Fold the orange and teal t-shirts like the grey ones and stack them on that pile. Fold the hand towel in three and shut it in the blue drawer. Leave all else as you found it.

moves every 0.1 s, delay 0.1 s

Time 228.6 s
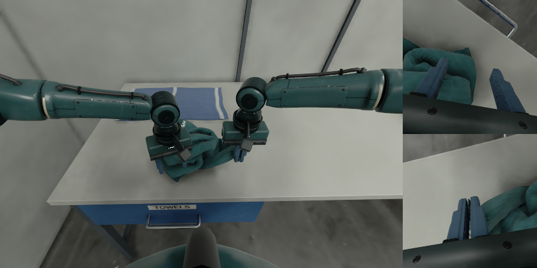C542 R526602335500600499400500497004e590528301 L475609330500600500407500463061e409532303 E500542

hold
R510492504 L494497499500503500500
R519483509501500500500 L489495497500505500500
R523479510 L487494496500506500500
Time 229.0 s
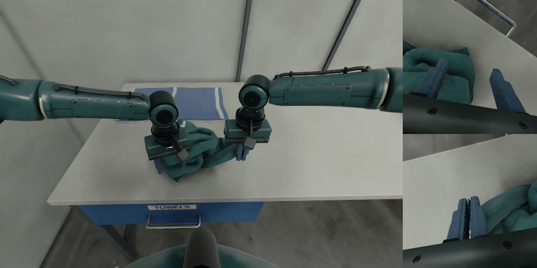C542 R528600336500600500400500497004e591528300 L474608329500600500406500466061e408532303 E500542

R523480510 L487494497500507500500
R523480510 L487494497500507500500
R527477513 L485493497500506501500
R523481510e509492492 L487494496500507501500
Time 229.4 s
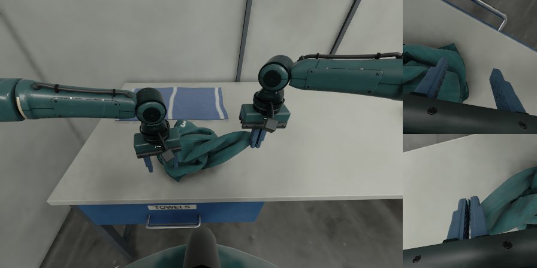C542 R538591340499600500400499497004e597525296 L468605328500600500403500475061e403531300 E500542

R523481510e508491492 L487495497500507500500
R523480510e508492492 L487495496499507500500
R523480510 L487494496499506500500
R522480510 L488494496500506501500
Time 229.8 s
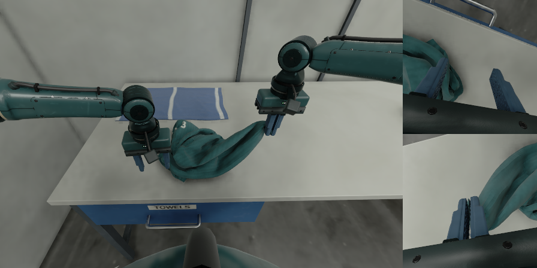C542 R548583344500600500400500497004e601522292 L463603326500600500401500486061e398530297 E500542

R522481510 L487495497500506501500
R523480510 L487494497500507500500
R522482509 L488494496500506500500
R513488506 L493497498500504500500
